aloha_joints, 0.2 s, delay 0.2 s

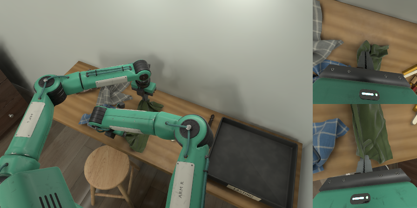R joints 104 -11 -108 90 -91 82 -82, 494 159 49, 28 -16 -95, 1 -98 17, 3. L joints 91 28 -93 75 89 -85 50, 716 160 62, 6 -1 -100, 5 -100 1, 2. Torso joints 579. Base. Camera 133 -191 927, 53 26 -80, 44 -90 0
[1.592, 0.484, -1.619, 1.311, 1.554, -1.490, 0.880, 0.02, 1.820, -0.184, -1.880, 1.579, -1.585, 1.431, -1.426, 0.02, 0.579, 0.000, 0.000, 0.000]

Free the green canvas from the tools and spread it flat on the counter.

[1.585, 0.478, -1.620, 1.281, 1.514, -1.450, 0.815, 0.00, 1.818, -0.189, -1.874, 1.590, -1.574, 1.434, -1.420, 0.00, 0.579, 0.000, 0.000, 0.000]
